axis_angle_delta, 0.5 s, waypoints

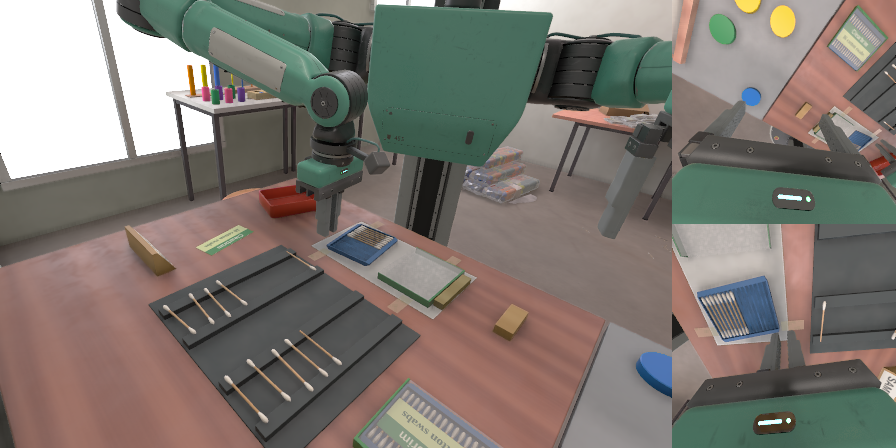R 450 -124 52, -1 -3 -100, 95 -31 0, 11. L 598 258 212, 0 0 -100, 0 -100 0, 110. Camera 946 56 351, -83 -28 -49, -35 94 6

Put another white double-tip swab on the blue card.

right position: 12.8 -7.5 -0.6; rotation: 0.45 -0.25 -0.86 2.5
left position: 0.0 0.0 0.0
